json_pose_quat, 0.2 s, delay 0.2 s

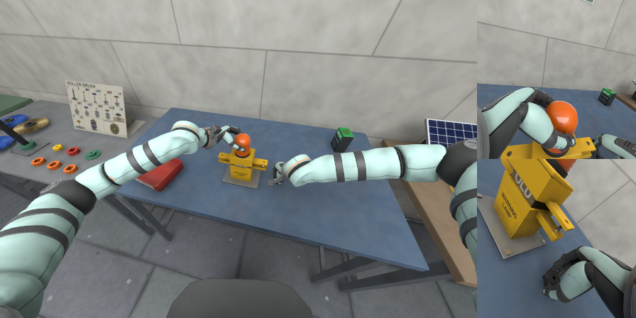R 506 -137 875, 0 0 -100, 100 8 0, 23, tips 12 21 105, 19 57 105, 4 55 105. L 549 3 1027, -3 -82 -58, -100 4 0, 48, tips 12 -7 105, 18 -67 105, 3 -69 105. Base. Camera 132 3 1392, 68 2 -73, 3 -100 0
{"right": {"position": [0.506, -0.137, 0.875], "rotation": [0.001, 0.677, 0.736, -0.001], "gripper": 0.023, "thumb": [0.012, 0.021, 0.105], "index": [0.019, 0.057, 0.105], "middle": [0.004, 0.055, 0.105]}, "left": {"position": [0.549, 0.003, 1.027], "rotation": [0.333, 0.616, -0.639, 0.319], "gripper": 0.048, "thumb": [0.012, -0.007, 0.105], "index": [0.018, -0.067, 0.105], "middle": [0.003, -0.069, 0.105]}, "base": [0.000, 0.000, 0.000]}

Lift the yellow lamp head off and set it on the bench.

{"right": {"position": [0.505, -0.138, 0.856], "rotation": [0.002, 0.677, 0.736, 0.000], "gripper": 0.008, "thumb": [0.015, 0.042, 0.098], "index": [0.017, 0.042, 0.101], "middle": [0.004, 0.050, 0.103]}, "left": {"position": [0.537, 0.036, 1.078], "rotation": [0.332, 0.616, -0.639, 0.319], "gripper": 0.033, "thumb": [0.014, -0.028, 0.102], "index": [0.017, -0.054, 0.103], "middle": [0.004, -0.060, 0.103]}}
